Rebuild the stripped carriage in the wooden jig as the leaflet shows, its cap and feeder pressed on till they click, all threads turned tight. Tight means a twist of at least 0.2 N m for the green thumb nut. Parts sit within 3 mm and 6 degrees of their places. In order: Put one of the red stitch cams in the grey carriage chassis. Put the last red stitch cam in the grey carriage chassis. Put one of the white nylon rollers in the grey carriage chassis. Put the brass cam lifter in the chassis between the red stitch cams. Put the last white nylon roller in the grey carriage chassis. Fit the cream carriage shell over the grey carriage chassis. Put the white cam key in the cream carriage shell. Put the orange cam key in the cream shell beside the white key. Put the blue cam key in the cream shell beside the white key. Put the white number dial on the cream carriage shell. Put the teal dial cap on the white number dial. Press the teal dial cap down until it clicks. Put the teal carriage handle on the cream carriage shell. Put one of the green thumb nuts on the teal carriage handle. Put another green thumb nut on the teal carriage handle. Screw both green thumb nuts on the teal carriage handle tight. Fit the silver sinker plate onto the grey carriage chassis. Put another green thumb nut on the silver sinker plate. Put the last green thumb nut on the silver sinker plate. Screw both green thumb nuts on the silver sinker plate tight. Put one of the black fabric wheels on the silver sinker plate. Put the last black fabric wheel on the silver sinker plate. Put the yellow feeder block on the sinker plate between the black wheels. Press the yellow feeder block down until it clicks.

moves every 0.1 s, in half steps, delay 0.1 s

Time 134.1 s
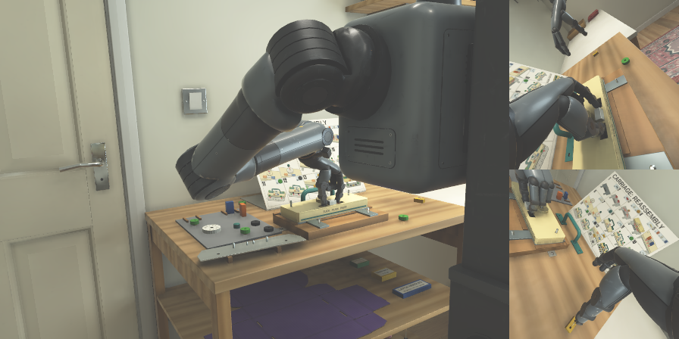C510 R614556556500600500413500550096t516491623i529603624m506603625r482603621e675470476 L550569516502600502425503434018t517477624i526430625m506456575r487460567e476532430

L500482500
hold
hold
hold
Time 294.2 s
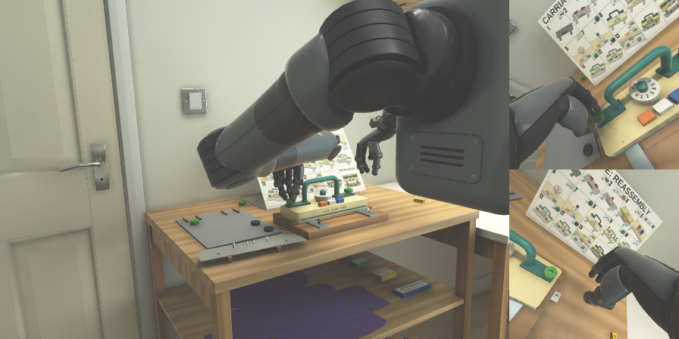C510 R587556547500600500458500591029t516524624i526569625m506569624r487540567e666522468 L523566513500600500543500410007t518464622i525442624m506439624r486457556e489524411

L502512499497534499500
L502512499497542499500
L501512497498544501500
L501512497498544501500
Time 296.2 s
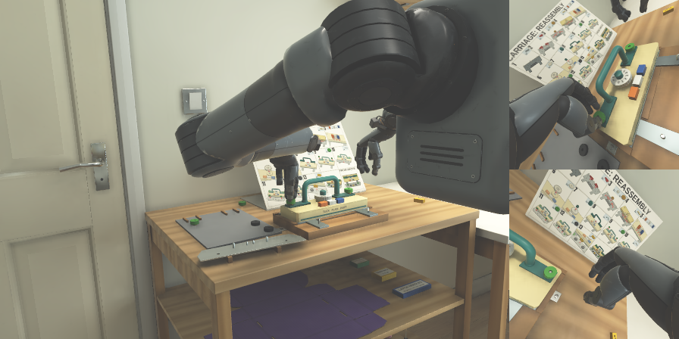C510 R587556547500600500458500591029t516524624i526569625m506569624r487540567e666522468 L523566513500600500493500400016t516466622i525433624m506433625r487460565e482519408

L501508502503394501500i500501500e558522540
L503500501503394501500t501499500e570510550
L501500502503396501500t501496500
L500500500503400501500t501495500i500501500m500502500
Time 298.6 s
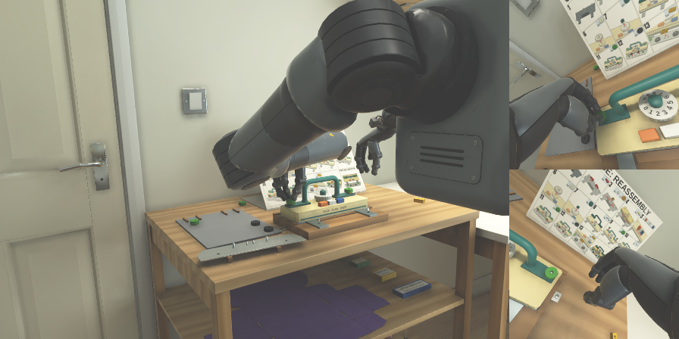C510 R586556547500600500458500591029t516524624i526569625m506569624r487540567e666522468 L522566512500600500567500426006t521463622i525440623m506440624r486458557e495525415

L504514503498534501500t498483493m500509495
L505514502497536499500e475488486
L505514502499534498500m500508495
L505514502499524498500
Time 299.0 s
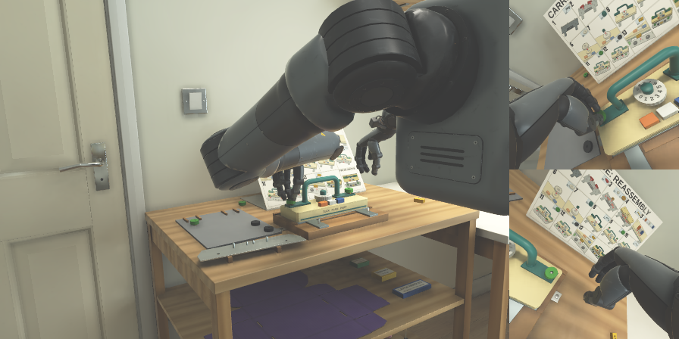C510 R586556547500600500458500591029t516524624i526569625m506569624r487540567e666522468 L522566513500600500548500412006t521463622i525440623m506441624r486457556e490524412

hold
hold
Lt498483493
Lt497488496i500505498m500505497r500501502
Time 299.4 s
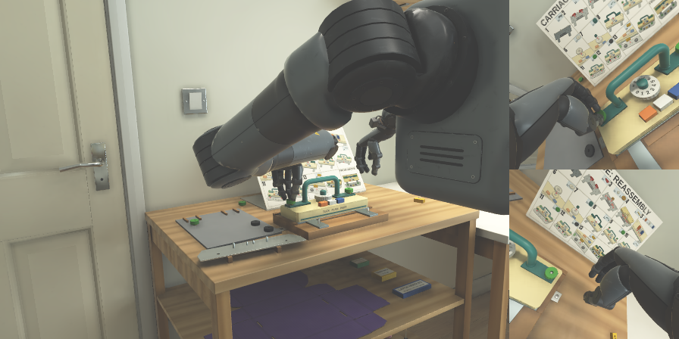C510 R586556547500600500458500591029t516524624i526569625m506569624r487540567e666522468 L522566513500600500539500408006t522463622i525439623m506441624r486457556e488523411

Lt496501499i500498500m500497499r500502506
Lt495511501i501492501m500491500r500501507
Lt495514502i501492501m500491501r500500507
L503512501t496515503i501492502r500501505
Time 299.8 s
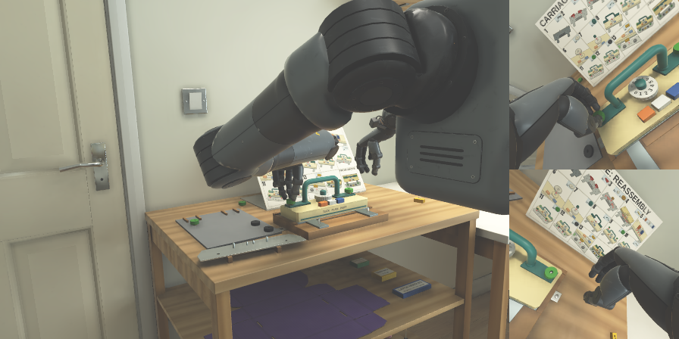C510 R587556547500600500458500591029t516524624i526569625m506569624r487540567e666522468 L523566513500600500539500408010t519464621i525437623m506437623r487459562e488523411

Lt498516503i500497501r500501503
R497502499 L499512494t498517503
Lt500506500i500501499
R498502501 Lt501497500
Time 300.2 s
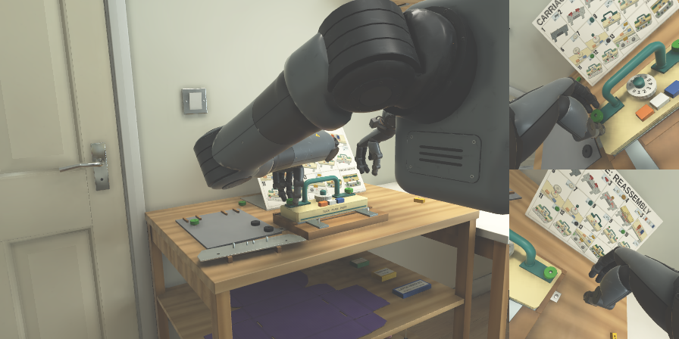C510 R587556548500600500458500591029t516524624i526569625m506569624r487540567e666522468 L523567513500600500538500408034t516481624i526430625m506431624r487460567e488524411

hold
R500502500 Lt501496500
hold
R502502499 L503502501
hold
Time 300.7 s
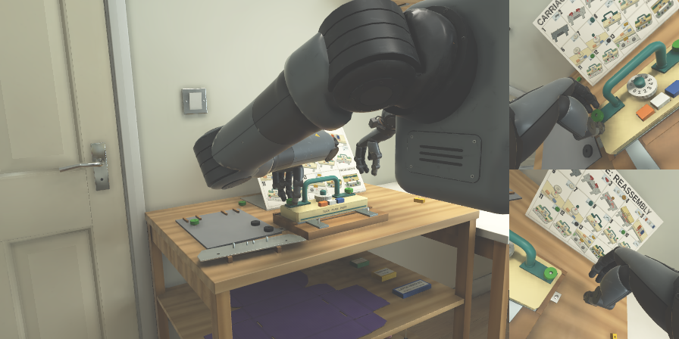C510 R586556548500600500458500591029t516524624i526569625m506569624r487540567e666522468 L523567513500600500538500408029t517476624i526431624m506431624r487460567e488523410

L500502500501494502500t500497500m500502500
L498504501500460500500t500496499i500499500m500501500
L499506503500418500500t501491498i500503500m500504499r500500498
L501502502502396499500t500499500i500502501m500501500r500499500e581506553
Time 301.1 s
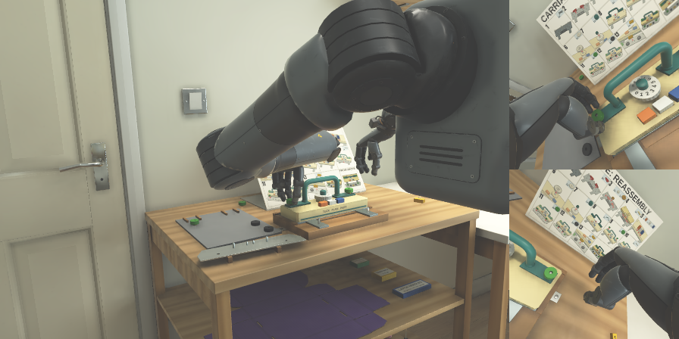C510 R586556548500600500458500591029t516524624i526569625m506569624r487540567e666522468 L523567513500600500549500413026t517474624i526431624m506432624r487460567e490524412

L501500502503396501500t501495499i500501500m500502499r500500499
L500500500501428502500t502486496i500504498m500505498r500500498
L500502500501466502500t503476492i499509497m500510496r500500497
Lt503473489i499511496m500512495r500500497
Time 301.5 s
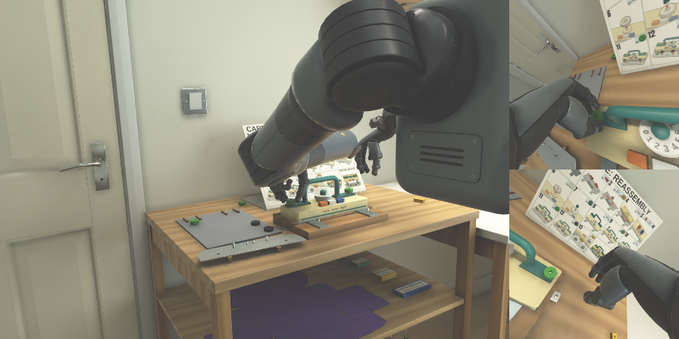C510 R587556548500600500458500591029t516524624i526569625m506569624r487540567e666522468 L523567513501600500591499459022t516472623i525433624m506434624r487460566e507525421

Li499511497r500500497
L496502500500498500500t504474490i499512497m500512495r500500497
Lr500500497
Lm500513495r500500497
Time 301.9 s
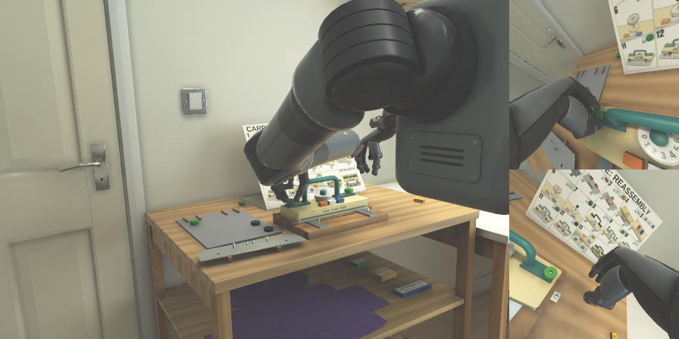C510 R587556548500600500458500591029t516524624i526569625m506569624r487540567e666522468 L523567513501600500595500467016t516468622i525435624m506436623r487459561e508525422

Lt503479493i499510497m500511496
L496506502498502501500t502484495i499507498m500509497r500499499
L496506502498512501500t502490497i500505499m500506498
L497506499500526500500t501494499i500502500m500503499r500499501
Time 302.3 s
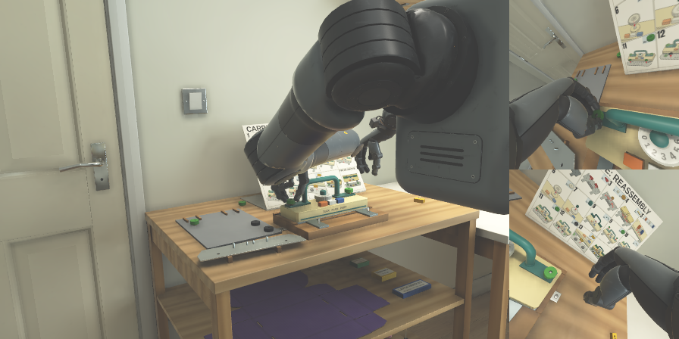C510 R587556548500600500458500591029t516524624i526569625m506569624r487540567e666522468 L523567513500600500595500467016t516468622i525435624m506436624r487459558e509525422

L497506499500532500500e462498483
L498506501500532500500m500502499r500500502
L498506501500532500500t500492498r500501502
L500506500500534500500t499491498i500503499
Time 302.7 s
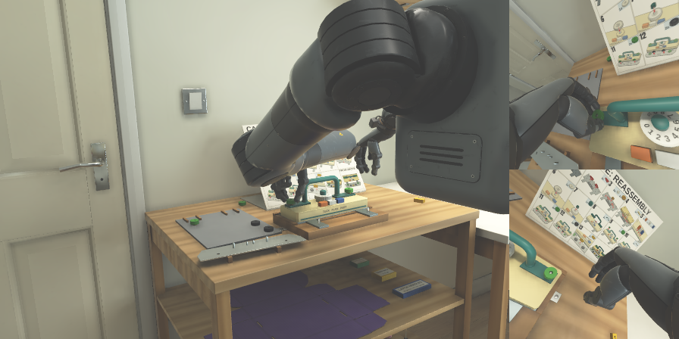C510 R586556548500600500458500591029t516524624i526569625m506569624r487540567e666522468 L523567513500600500586500449018t518470623i525434624m506437623r487458559e502525419

L500506500498534501500r500500501
L498508501498534501500
L498508501499534498500
L498508501499532498500
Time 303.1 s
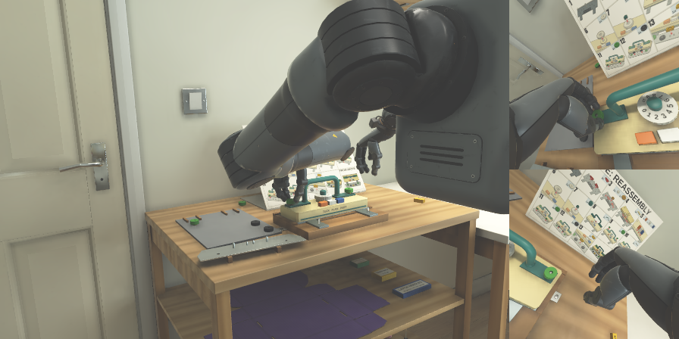C510 R586556548500600500458500591029t516524624i526569625m506569624r487540567e666522468 L523567513500600500573500432017t518469623i525434624m506437623r487459561e497525416

L500508500500534500500t497491497i500503499m500503499
L500508500500534500500e470488486
L501508502499534498500t497489497i500505499m500504499
L501508502499532498500
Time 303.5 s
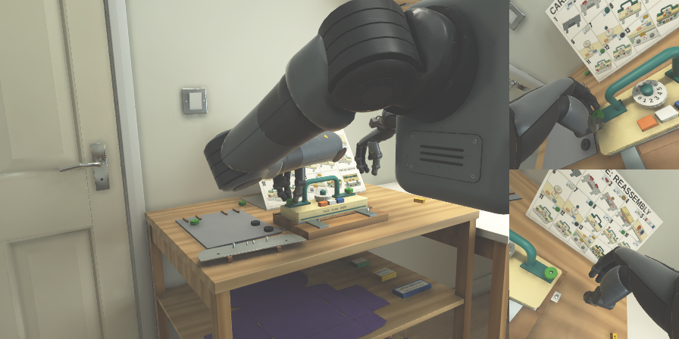C510 R586556547500600500458500591029t516524624i526569625m506569624r487540567e666522468 L523567512500600500552501415017t519469623i525434624m506437623r487459561e491524412

L503508501500522500500
L504508503t498488496i500507498r500500499
hold
L504508503499502498500
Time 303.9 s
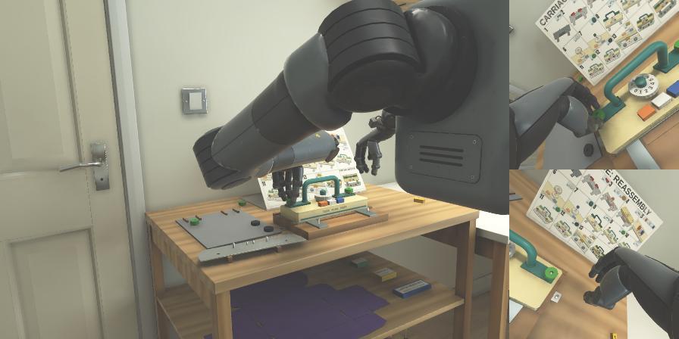C510 R586556547500600500458500591029t516524624i526569625m506569624r487540567e666522468 L522567512499600501539501408016t517468623i525433624m506438623r487459561e488523410

hold
Lt499492498i500505499
Lt500497499i500502499m500501499
Lt500501500i500499500m500499500
Lt500501500i500499500m500498500
Lt500501500i500498500m500497501
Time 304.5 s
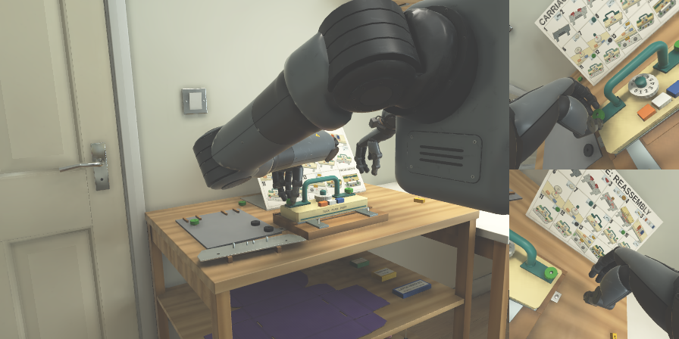C510 R586556547500600500458500591029t516524624i526569625m506569624r487540567e666522468 L522567512500600500539500408017t517469623i525433624m506438623r487459560e488523410

Lt500501500i500498500m500496501
Lt500505500i500495500m500494500r500500501
Lt500507500i500497500m500493500r500501503
Li500499500r500501505
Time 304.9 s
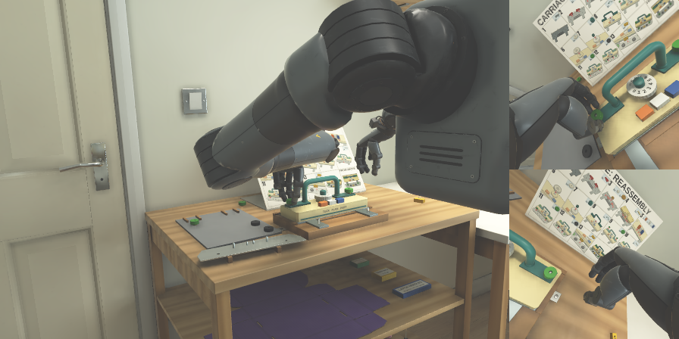C510 R587556548500600500458500591029t516524624i526569625m506569624r487540567e666522468 L523567513500600500538500408024t517472623i526430624m506433624r487459560e488524411

Lm500498501
L497502499500498500500r500500503
R497502499 L498504501500488500500i500500501
L498504501500476500500t500500501
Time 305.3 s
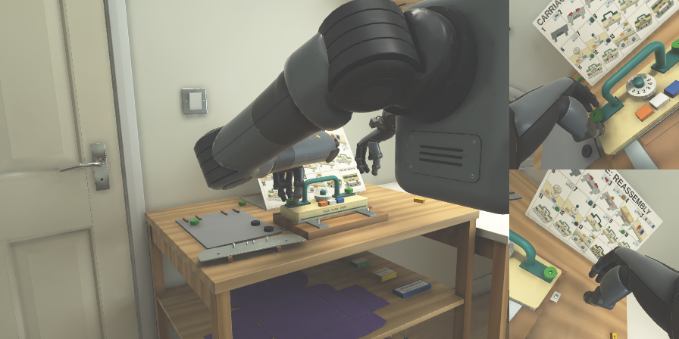C510 R587556548500600500458500591029t516524624i526569625m506569624r487540567e666522468 L523567513500600500539500408033t517478623i526429624m506428624r487460566e488524411

R500502500 L500502500500470500500
R503502501 L503502501500470500500
L501502502500468500500
L501500502501468502500
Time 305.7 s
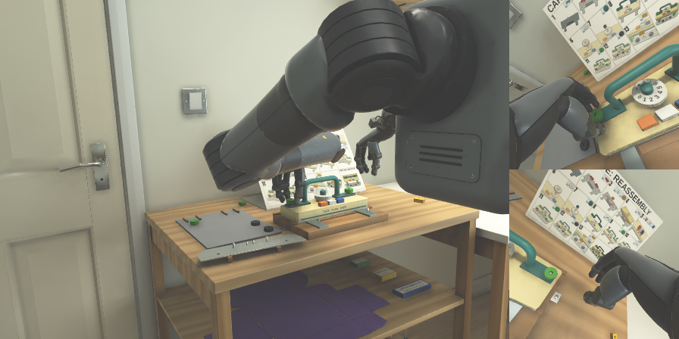C510 R586556548500600500458500591029t516524624i526569625m506569624r487540567e666522468 L523568513501600500556499417033t517478624i526428625m506428625r487460566e492525413

L500502500501470502500
L500502500500470500500
L500502500500468500500e523494520
L500502500500468500500
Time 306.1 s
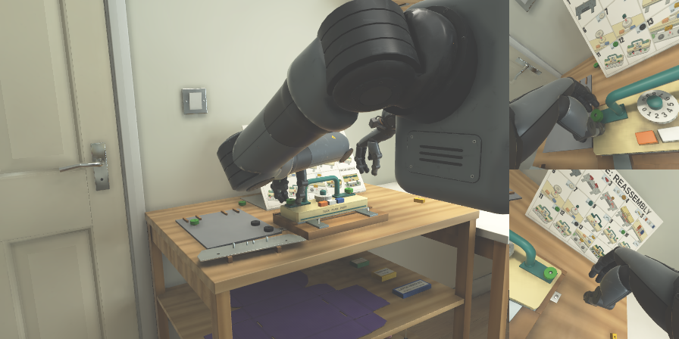C510 R586556548500600500458500591029t516524624i526569625m506569624r487540567e666522468 L523568513500600500574500433033t517478624i526428625m506428625r487460566e498526416

L500502500500468500500
L500500500500470500500
L500502500501482502500
L500502500501494502500
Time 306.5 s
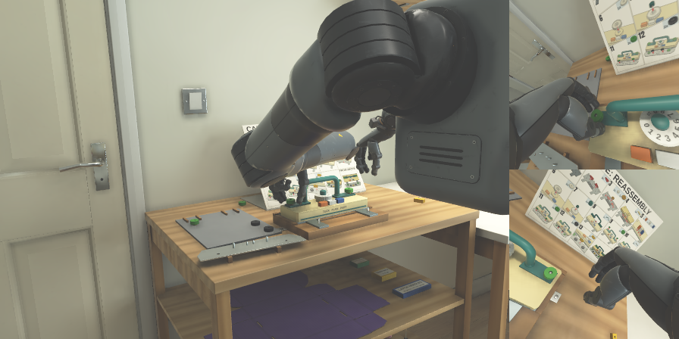C510 R586556548500600500458500591029t516524624i526569625m506569624r487540567e666522468 L523568513501600500588499453033t517478624i526428625m506428625r487460566e504526420

hold
hold
hold
hold
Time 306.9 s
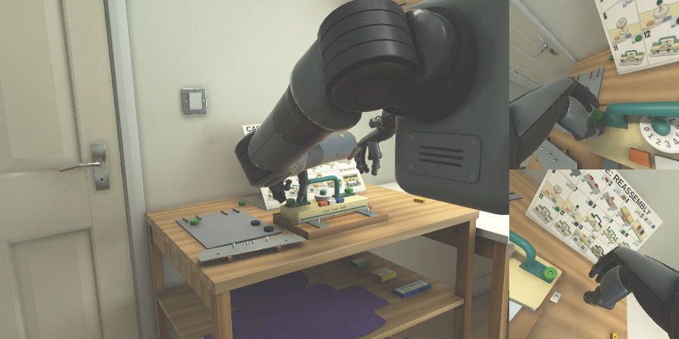C510 R586556548500600500458500591029t516524624i526569625m506569624r487540567e666522468 L523568513500600500589500455033t517478624i526428625m506428625r487460566e504526420

hold
L501504502
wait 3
L500504500i500501500m500501500
L500506500500502500500t500496500i500504500m500503500
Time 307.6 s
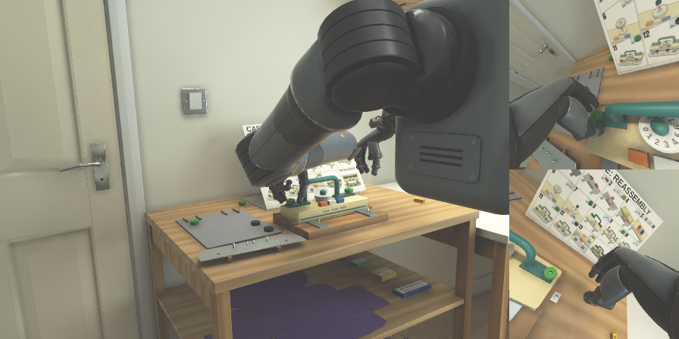C510 R586556548500600500458500591029t516524624i526569625m506569624r487540567e666522468 L523568513500600500589500455033t517478624i526428625m506428625r487460566e505526421

Lt500490500i499510500m500508500
Lt500488500i499512500m500512500
Lt501492498i500505499m500504499
Lt502483494i500507497m500505497r500500497
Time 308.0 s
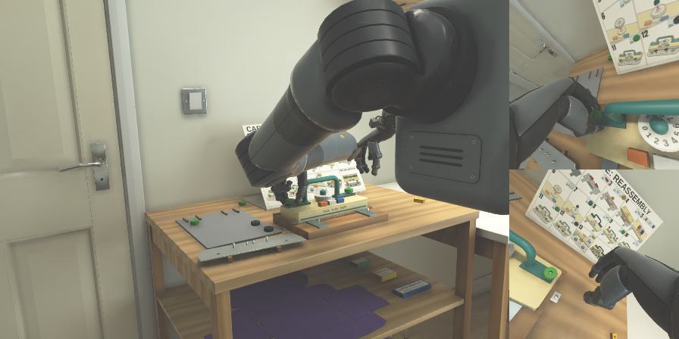C510 R587556548500600500458500591029t516524624i526569625m506569624r487540567e666522468 L523568513500600500589500454019t516472625i525436626m506436625r487460566e505526420

Lt503472488i499512494m500510494
Lt503472489i499513495m500511495r500500497
Lt504470488i499515495m500514494r500500497
Lr500500497
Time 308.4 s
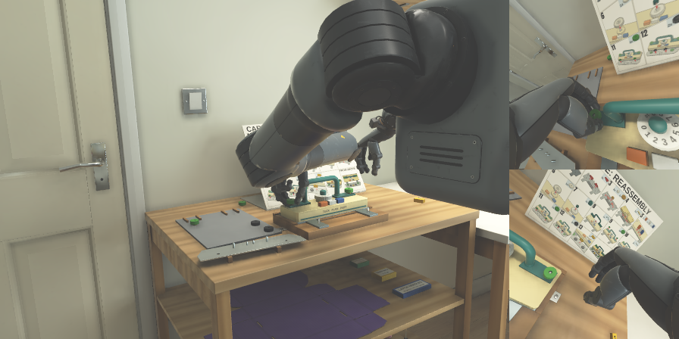C510 R587556548500600500458500591029t516524624i526569625m506569624r487540567e666522468 L523569513500600500589500454017t516470623i525437624m506435624r487460563e505526420

Lr500500497
Lr500500497
L497500499500502500500
L497500499500512500500
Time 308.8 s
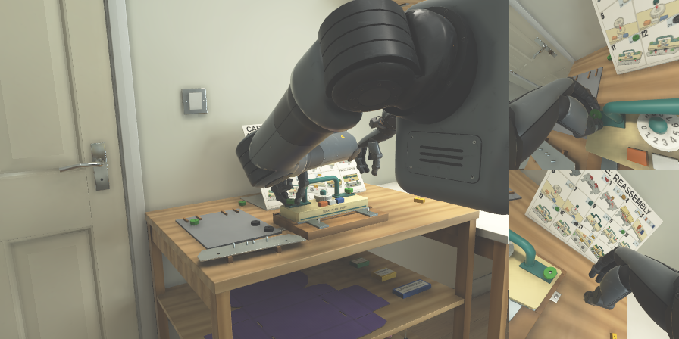C510 R587556548500600500458500591029t516524624i526569625m506569624r487540567e666522468 L523569513500600500589500454017t516470623i525437624m506436624r487460559e505526421

L497500499500524500500r500499498
L499500498500530500500
L499500498500532500500
L500502500500532500500t502470488m500512495r500498499e469490487
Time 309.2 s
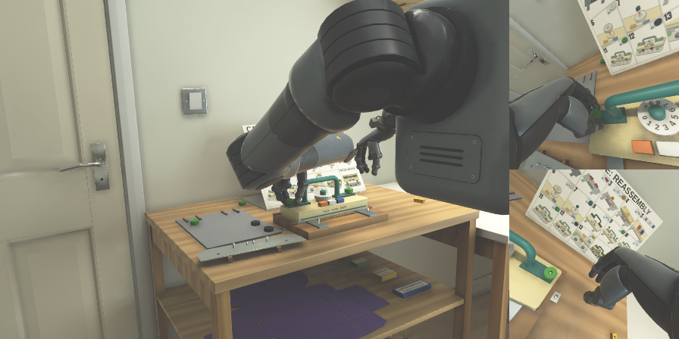C510 R586556548500600500458500591029t516524624i526569625m506569624r487540567e666522468 L523569513500600500580500439016t518469623i525437625m506437624r487459557e501526418

L500502500500532500500
L500500500500532500500
L500502500500532500500
L501502502500532500500
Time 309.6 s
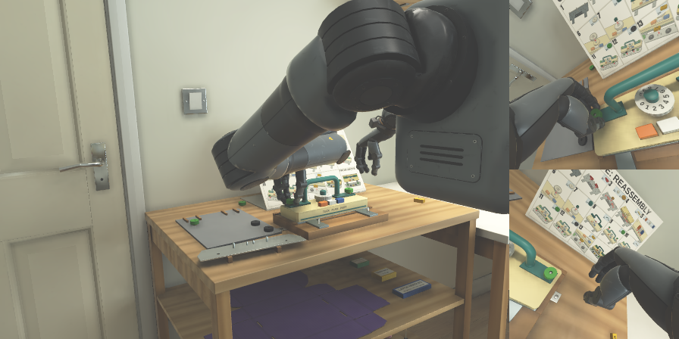C510 R586556548500600500458500591029t516524624i526569625m506569624r487540567e666522468 L523569513500600500564500423015t521469623i525436625m506438623r486457556e495525415

L501502502499532498500t497471488i499517494
L503502501499532498500
L503502501500532500500t495471488m500509496
L502502499500534500500
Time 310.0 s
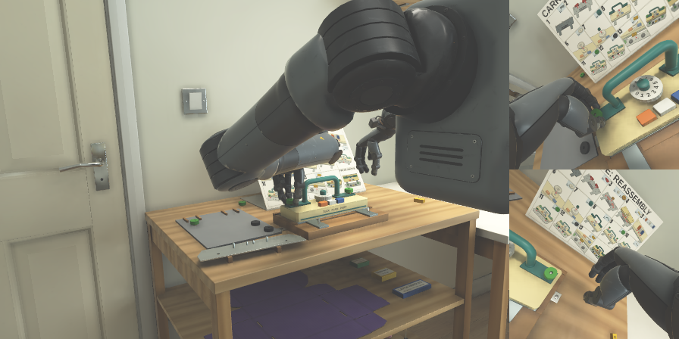C510 R586556548500600500458500591029t516524624i526569625m506569624r487540567e666522468 L523568513500600500547500412015t522469623i525436625m506439623r486457556e490525412

L502502499500532500500t494471488
L503502501500520500500
Lt493472488
hold
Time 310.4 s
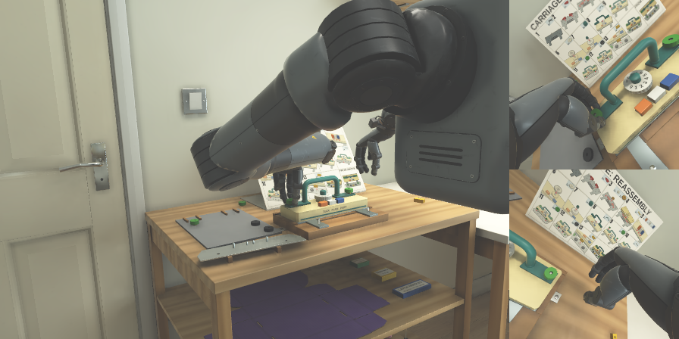C510 R586556548500600500458500591029t516524624i526569625m506569624r487540567e666522468 L523568513500600500529500404015t522468623i525436625m506438623r486457556e487524409

Lt492472488
Lt493478492i499513496m500507497
Lt497493498i500504499m500503499
Lt500501500i500499500m500499500
L503502501t500501500i500499500
Lt500501500i500499500m500498500
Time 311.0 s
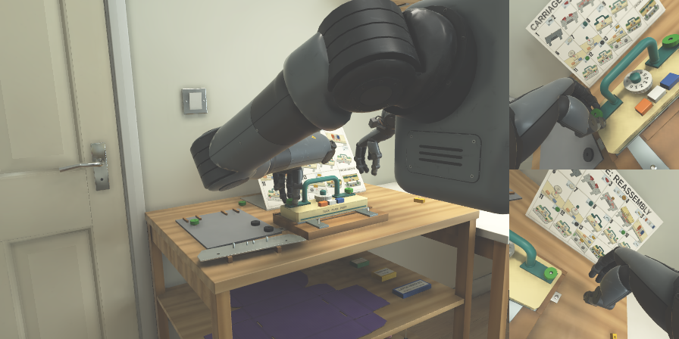C510 R586556548500600500458500591029t516524624i526569625m506569624r487540567e666522468 L523568513500600500529500404018t523471624i525434625m506437624r486457556e487524409

Lt500502500i500498500m500498500
Lt499506500i500495500m500495500r500501502
Lt497506500m500494500r500501505
Lt496504500m500495500r500501505
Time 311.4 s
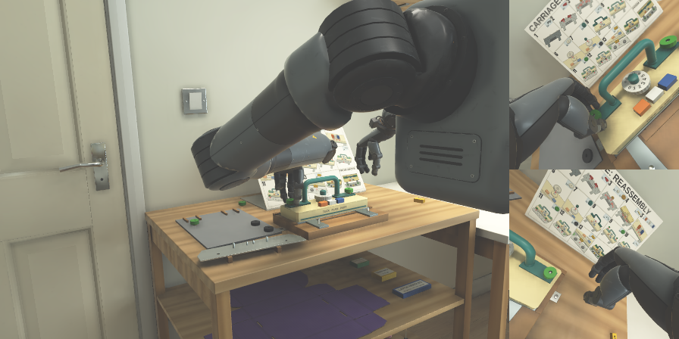C510 R587556548500600500458500591029t516524624i526569625m506569624r487540567e666522468 L523568513500600500528500404027t522475624i526431625m506432624r487458557e487524410

L497502499t496501500m500498501r500501505
L497502499500494500500r500501505
R499502498 L498502501500468500500m500501500r500501505e514500515
L500502500500440500500t499500500
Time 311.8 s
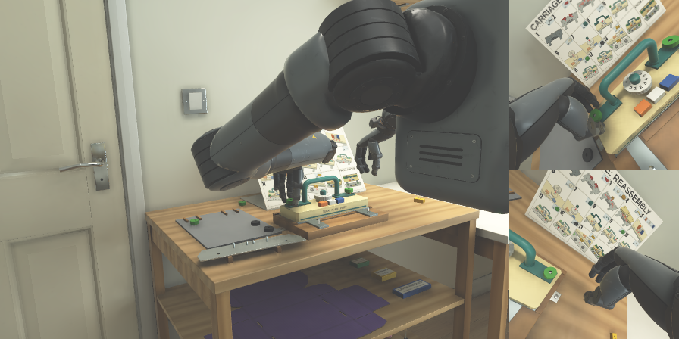C510 R587556548500600500458500591029t516524624i526569625m506569624r487540567e666522468 L523568513500600500533500405031t518477624i526429625m506429625r487459564e487524409

R503502501 L504502503500426500500
L504500503500422500500
L501500502501422502500e565496543
L498500501501428502500
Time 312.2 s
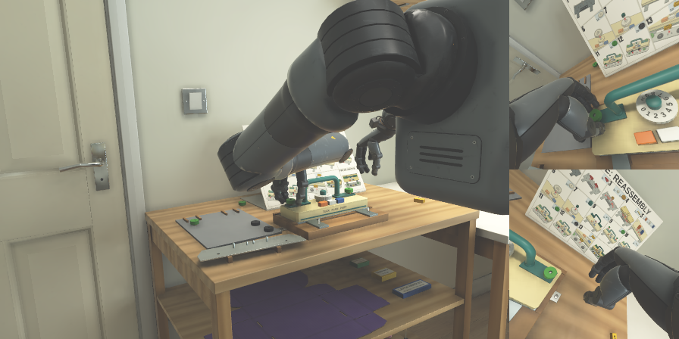C510 R587556548500600500458500591029t516524624i526569625m506569624r487540567e666522468 L523568513501600500577499436031t517477624i526429625m506430624r487459567e497526416

L500500500501454502500
hold
hold
Lt500497500i500504500m500502500
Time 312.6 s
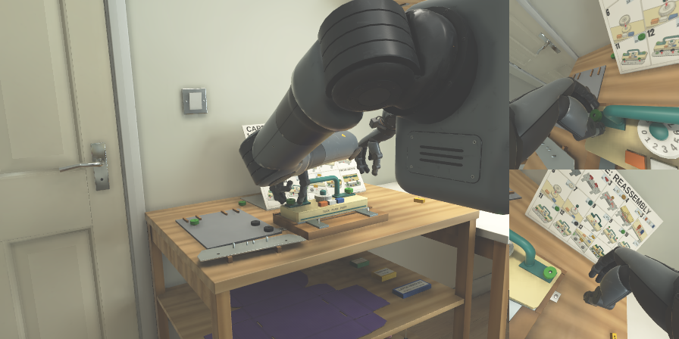C510 R587556548500600500458500591029t516524624i526569625m506569624r487540567e666522468 L523568513500600500591500460031t517477624i526429625m506430624r487459567e506525421

Lt500491500i499510500m500508500
Lt500493500i499507500m500506500
Lt501491498i500505499m500504499r500500499
Lt502481494i499509497m500507497r500500497
